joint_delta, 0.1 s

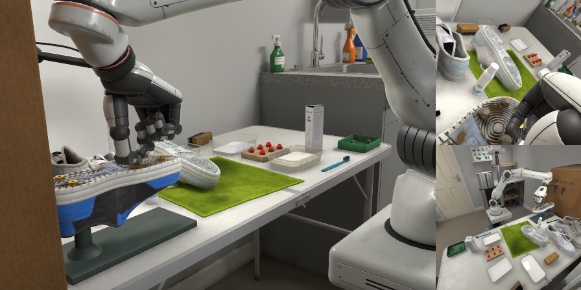R joints -59 28 75 -76 126 82, 446 403 858, 1 -3 -100, 40 -92 4, 2, tips 24 49 154, 26 82 156, 9 62 102, -14 57 91, -30 55 82. Torso joints 282. Base. Camera -164 844 1072, 66 -71 -24, -73 -68 -3

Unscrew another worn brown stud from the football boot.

R490454567529387488498t501504499i501495498m500500495r500500496l501501496 B500500500
